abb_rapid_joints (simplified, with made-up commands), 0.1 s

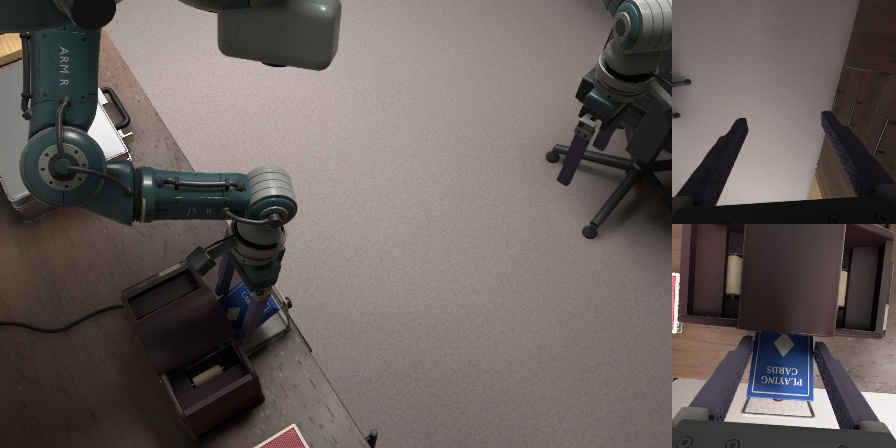R joints 49 36 -89 99 46 -91 -20, 273 -207 944, -1 -32 -95, -100 2 0, 65. L joints 58 50 -58 79 69 -90 -145, 393 298 1066, 3 -2 -100, 21 -98 3, 80. Torso joints 755. Camera 692 -319 1797, -45 30 -84, 55 84 1
T_ROB_R: MoveAbsJ [49.3,36.0,-89.1,98.8,46.4,-90.9,-19.9], v10, fine, tool0;
T_ROB_R: g_MoveTo 65.4;
T_ROB_L: MoveAbsJ [57.8,49.7,-58.0,79.1,69.4,-89.8,-144.6], v10, fine, tool0;
T_ROB_L: g_MoveTo 80.0;
Set_torso [754.6];

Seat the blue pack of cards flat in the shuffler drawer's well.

T_ROB_R: MoveAbsJ [48.7,31.2,-91.0,93.8,44.3,-93.1,-18.6], v200, fine, tool0;
T_ROB_R: g_MoveTo 60.7;
T_ROB_L: MoveAbsJ [57.8,49.8,-58.0,79.0,69.4,-89.8,-144.7], v10, fine, tool0;
